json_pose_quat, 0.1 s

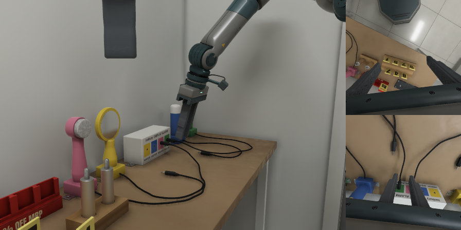R 361 -669 75, 22 -15 -96, 57 82 0, 31. L 522 -18 335, 0 0 -100, 0 100 0, 128. Base. Camera 511 308 325, -12 -98 -19, -99 12 0
{"right": {"position": [0.361, -0.669, 0.075], "rotation": [0.128, 0.298, 0.945, -0.039], "gripper": 0.031}, "left": {"position": [0.522, -0.018, 0.335], "rotation": [0.001, 0.001, -1.000, -0.001], "gripper": 0.128}, "base": [0.000, 0.000, 0.000]}

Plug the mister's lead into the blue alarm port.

{"right": {"position": [0.304, -0.676, 0.071], "rotation": [0.125, 0.306, 0.943, -0.040]}}
